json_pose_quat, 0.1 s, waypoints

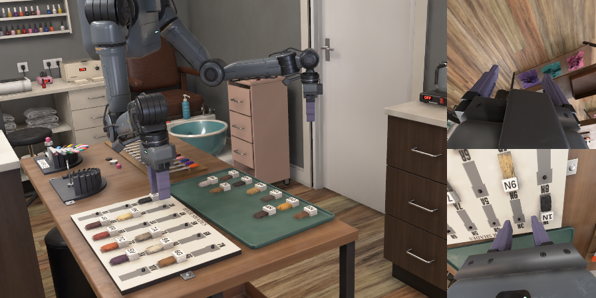R 228 -544 54, 0 0 -100, -61 80 0, 41. L 613 183 56, 0 0 -100, 0 -100 0, 94. Base. Camera 573 -1651 511, -15 94 -30, 99 14 -7
{"right": {"position": [0.228, -0.544, 0.054], "rotation": [0.000, -0.320, 0.948, 0.000], "gripper": 0.041}, "left": {"position": [0.613, 0.183, 0.056], "rotation": [0.000, -1.000, 0.000, 0.000], "gripper": 0.094}, "base": [0.000, 0.000, 0.000]}

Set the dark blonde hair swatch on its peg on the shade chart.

{"right": {"position": [0.300, -0.483, 0.054], "rotation": [0.000, -0.320, 0.948, -0.001]}, "left": {"position": [0.614, 0.183, 0.056]}}
